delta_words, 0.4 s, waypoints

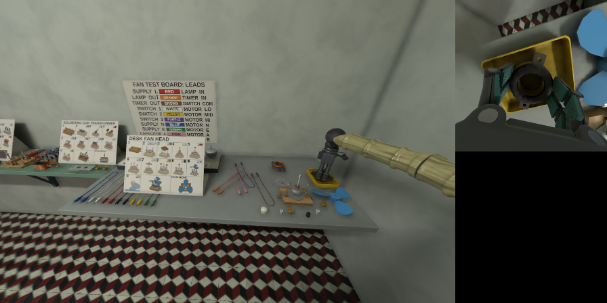R 545 515 717, 0 100 0, -60 0 -80, 74. Base. Camera 557, 0 46 89, 100 0 0

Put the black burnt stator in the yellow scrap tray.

R down 1 away 1 tipaway 0 open 10 B500500500
